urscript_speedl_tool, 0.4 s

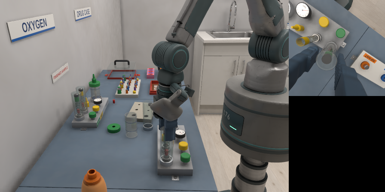R 70 400 615, 2 100 0, 23 0 -97, 42. Base. Camera 549, -1 40 92, 100 2 0

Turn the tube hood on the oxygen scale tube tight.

speedl(in_tool([-0.038, -0.017, -0.002, 0.00, 0.00, 2.11]), a=5)
rq_move(147)
set_base([0.000, 0.000, 0.000])
